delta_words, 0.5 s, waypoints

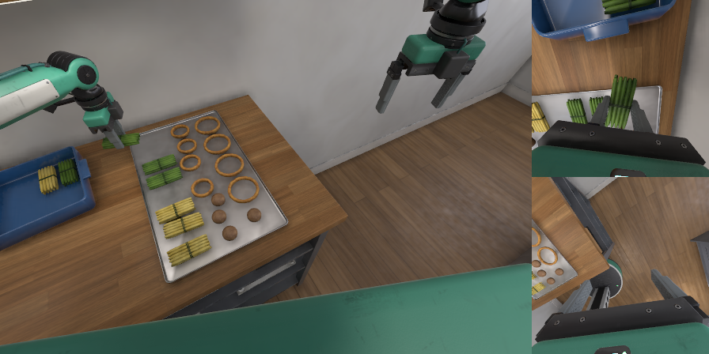R 288 289 404, 0 100 0, 99 0 14, 110. L -426 489 510, 0 100 0, -22 0 97, 38. Base. Camera 585, 0 80 60, 100 0 0

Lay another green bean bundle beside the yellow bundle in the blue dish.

R up 1 tipaway 0 L left 141 up 2 near 61 cw 32 close 1
